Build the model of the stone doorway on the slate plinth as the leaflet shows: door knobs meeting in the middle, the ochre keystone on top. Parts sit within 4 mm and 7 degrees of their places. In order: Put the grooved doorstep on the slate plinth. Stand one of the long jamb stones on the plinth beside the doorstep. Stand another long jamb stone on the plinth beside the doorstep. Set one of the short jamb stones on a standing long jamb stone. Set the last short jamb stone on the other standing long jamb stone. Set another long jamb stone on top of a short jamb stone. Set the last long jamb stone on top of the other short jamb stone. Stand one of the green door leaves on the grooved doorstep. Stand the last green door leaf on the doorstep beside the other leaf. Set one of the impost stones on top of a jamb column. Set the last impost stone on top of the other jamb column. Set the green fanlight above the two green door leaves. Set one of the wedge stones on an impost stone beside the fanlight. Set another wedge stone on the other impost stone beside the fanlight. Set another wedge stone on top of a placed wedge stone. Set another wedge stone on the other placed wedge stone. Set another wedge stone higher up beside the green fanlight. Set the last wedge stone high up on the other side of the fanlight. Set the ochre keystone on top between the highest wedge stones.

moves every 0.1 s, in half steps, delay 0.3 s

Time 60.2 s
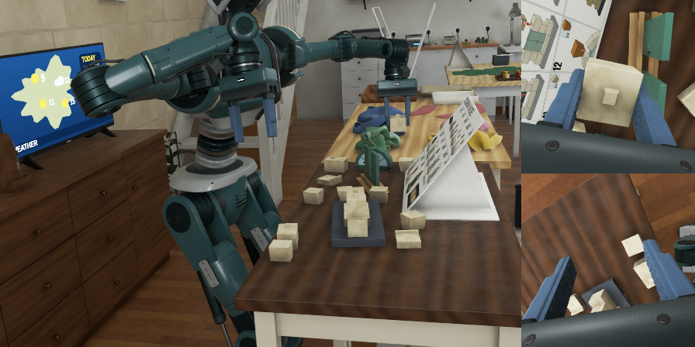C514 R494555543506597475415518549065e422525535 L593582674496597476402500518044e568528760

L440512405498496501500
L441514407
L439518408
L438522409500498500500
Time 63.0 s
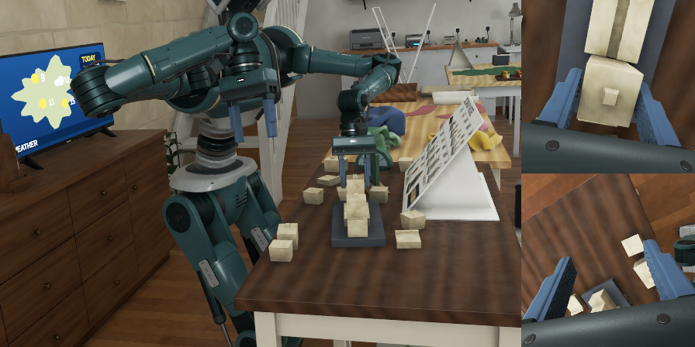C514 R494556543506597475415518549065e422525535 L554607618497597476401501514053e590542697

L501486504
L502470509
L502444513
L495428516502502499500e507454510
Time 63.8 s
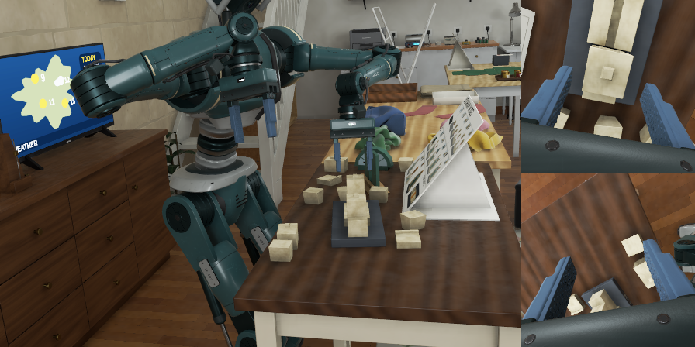C514 R494555543506597475415518549065e422525535 L553595621498597476401501515067e591536699

L432500496513512498500
L456502498
L480502500503502500500
L493500500
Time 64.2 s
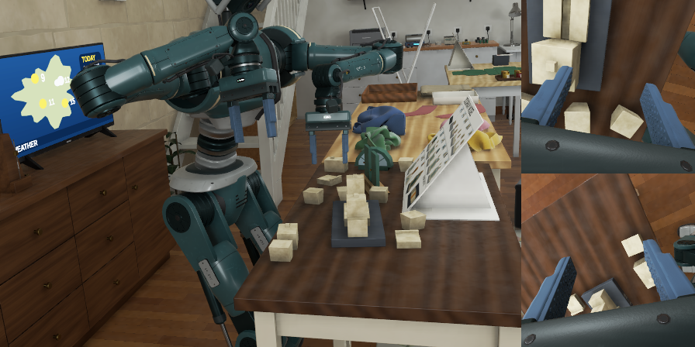C514 R494556543506597475415518549065e422525535 L537591620498599486403501524067e590532685

hold
hold
hold
hold
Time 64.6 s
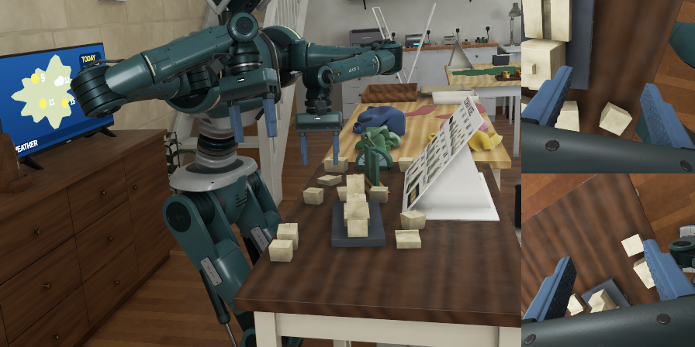C514 R494555543506597475415518549065e422525535 L533591620498599489403501526067e588532679

B501497502
B501492506
B502486510
B503481514
B504476517
B505472521
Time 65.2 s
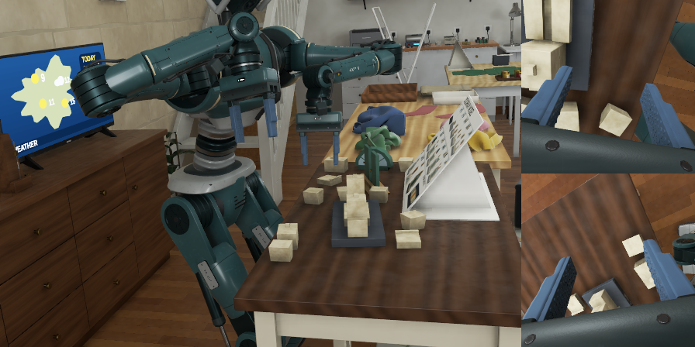C514 R495555542506597475414518548065e423525533 L533591619498599488403501525067e588532679

B506469523
B507466526
B507464527
B507463528
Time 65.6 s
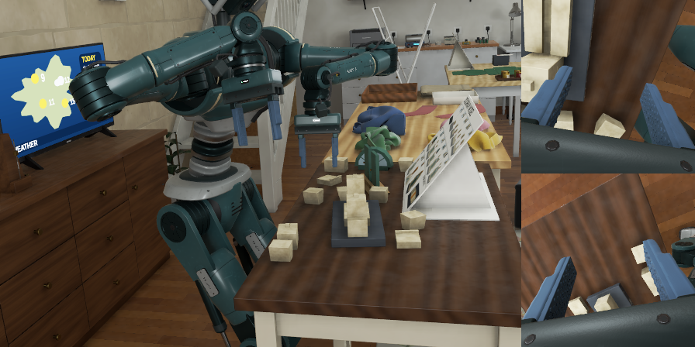C514 R497555534507597475412518544065e425525522 L531591613498599488402501521067e583532675

B506463527
B506463527
B506465526
B506468524
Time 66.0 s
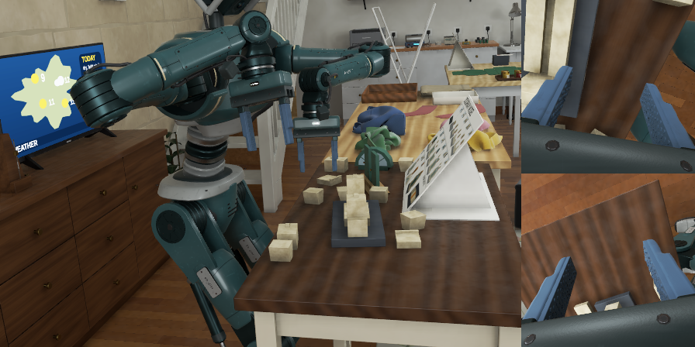C514 R502556522509597476409518537065e432525504 L530591603499599488401501513067e577532669

B506471522
L500500500 B505475519
B504479516
B502484512
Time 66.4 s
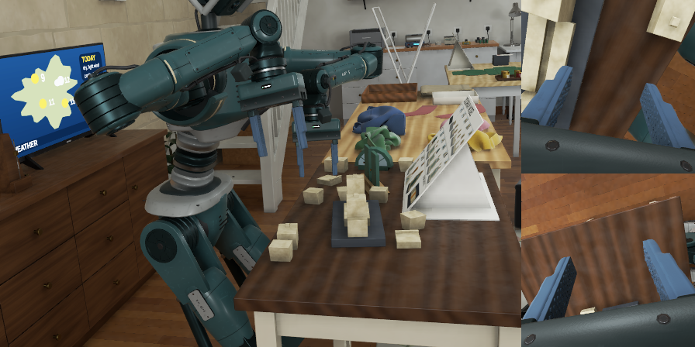C514 R507556510511597477406518530065e438525487 L529591594500599488400501505067e571532663

B501489508
hold
hold
hold
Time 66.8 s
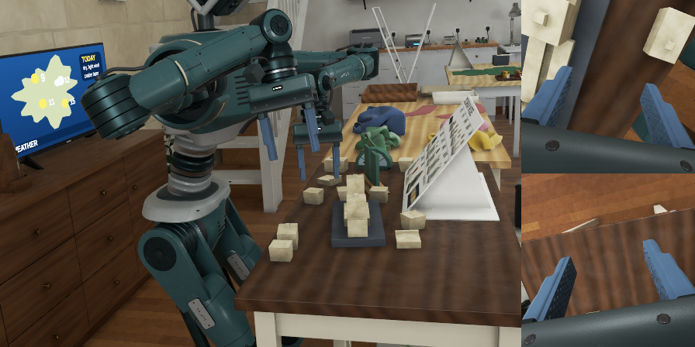C514 R511556503512597478405518525065e444525477 L529591587501599488400501501067e567532659

hold
hold
hold
hold
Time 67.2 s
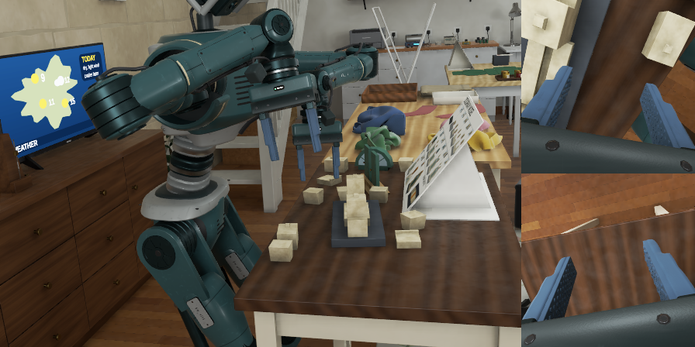C514 R511555502512597477405518525065e444525476 L529591587501599488400501500067e567532658

L490508495502502499500
L475520491504504500500
L454538481509506501500
L437552475511510500500
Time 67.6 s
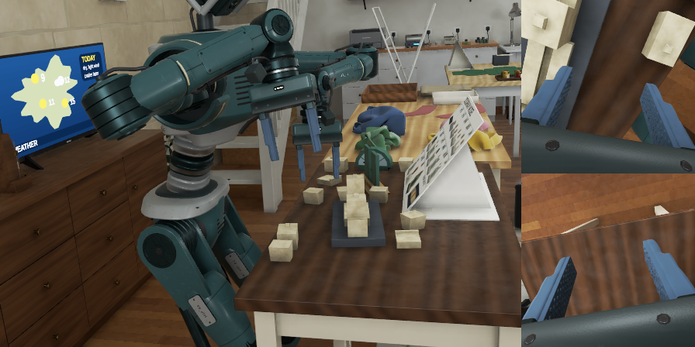C514 R511555502512597477405518525065e444525476 L529591587501599488400501500067e567532658

L429558472513512499500
L432556475513510499500
L447542480510508498500
L465526488506506500500
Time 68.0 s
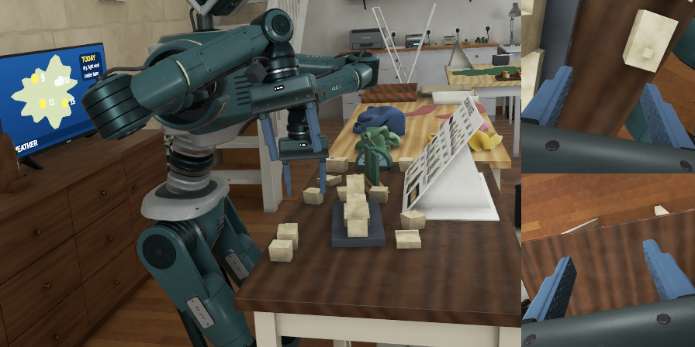C514 R511555502512597477405518525065e444525476 L518600583500600495400501506067e565536647

L483512494
hold
hold
L500500500
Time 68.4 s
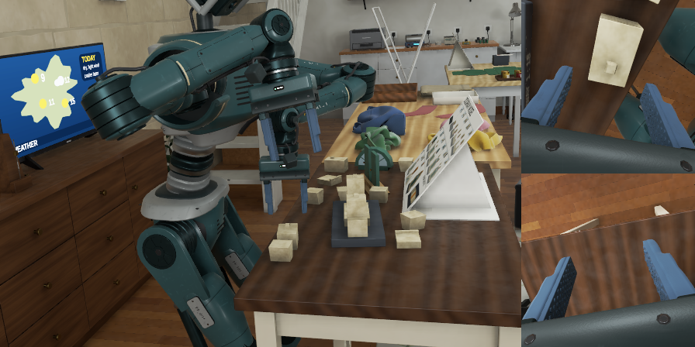C514 R511555502512597477405518525065e444525476 L509608579501600502401501511067e560542633

L499502498
L500510494
L499520486
L500532483
L500540483
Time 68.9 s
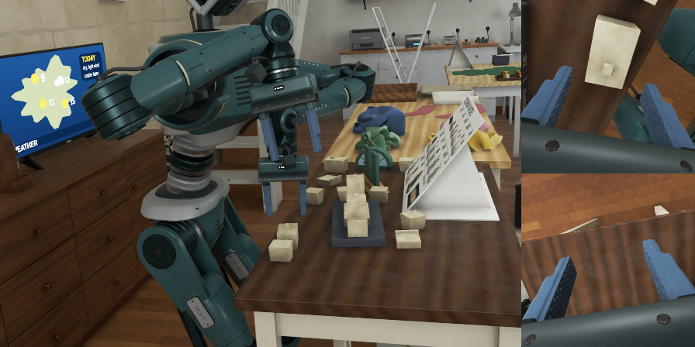C514 R511555502512597477405518525065e444525476 L508608578501600501401501511067e559542632

L500542489
L500540496
L500534500
L500528500
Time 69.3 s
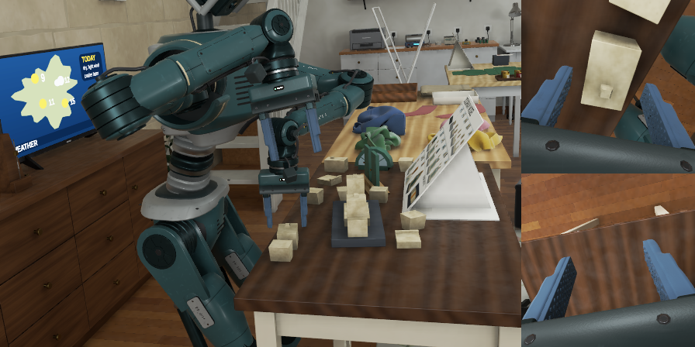C514 R511555502512597477405518525065e444525476 L508615575501600501401501511067e557546630

L500516500
L500506500
hold
L500500500500500500469
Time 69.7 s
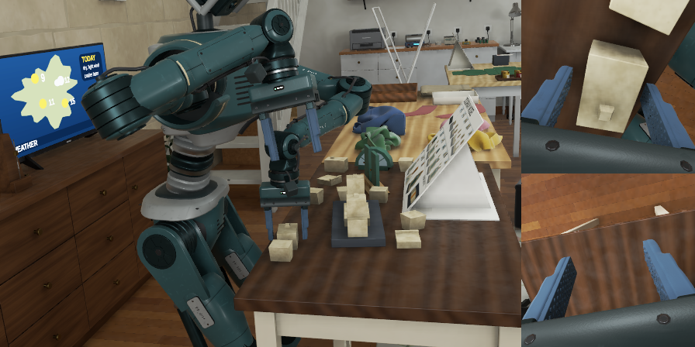C514 R511555502512597477405518525065e444525476 L508622575501600501401501511067e556550630

hold
hold
L500502500
hold
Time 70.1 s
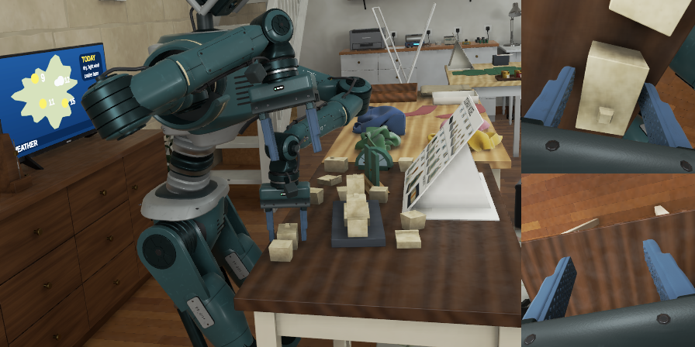C514 R511555502512597477405518525065e444525476 L508622575501600501401501511058e556550630

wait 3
L500486500
L503466501
L513436499e515458505
L523414499
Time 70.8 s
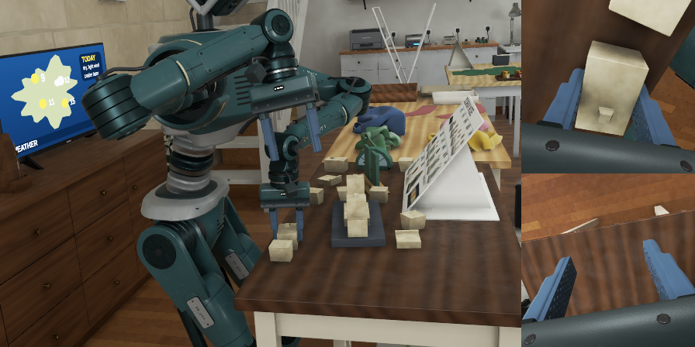C514 R511555502512597477405518525065e444525476 L508622575501600501401501511044e556550630

L534402499
L540404499
L551408499500502500500
L562420499
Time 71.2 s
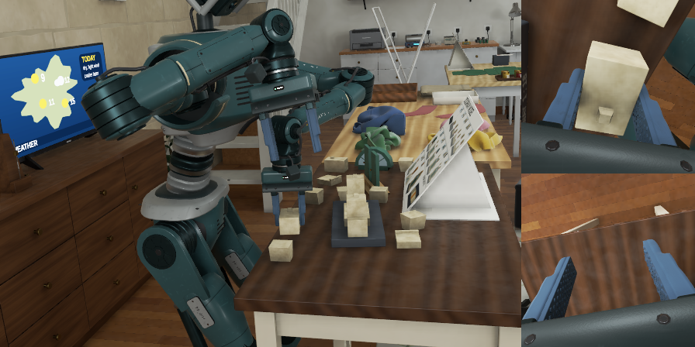C514 R511556502512597478405518525065e444525476 L511610575501600501401501511044e559543631

L581444498500502500500
L594470500
L601488499
L598496498501502497500
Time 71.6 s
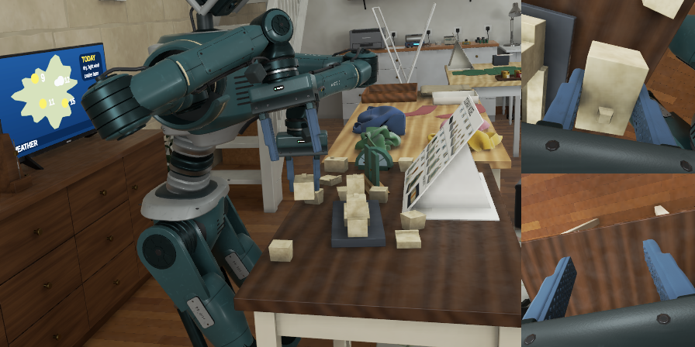C514 R511555502512597478405518525065e444525476 L521591575501600501401500512044e563532637

L577500498
L551500499
L524500501
hold
